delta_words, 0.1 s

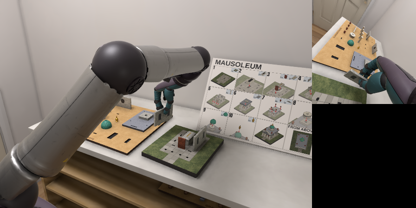R 28 370 802, -2 100 2, -72 -3 70, 1, tips 15 38 124, 24 53 125, 7 54 125, -10 43 56, -22 42 51. Base. Camera 486, 0 40 92, 100 0 0

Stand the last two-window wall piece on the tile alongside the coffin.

R right 48 down 18 near 27 ccw 9 close 1t502515494i498492497m499492496r500500500l501499501 B500500500
